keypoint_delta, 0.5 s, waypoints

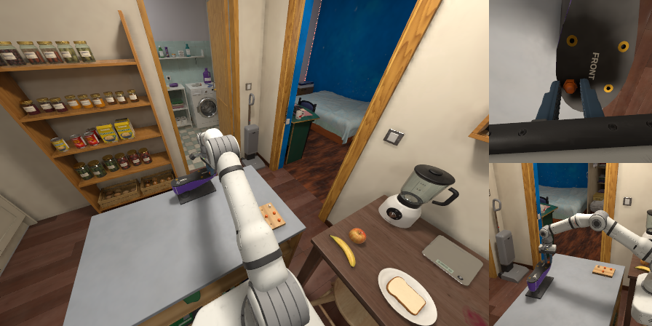R -205 641 748, 0 100 -1, -65 1 76, 25. Base. Camera 791, 0 61 79, 100 0 0

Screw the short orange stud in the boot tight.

R499499500490501525512501474 B500500500
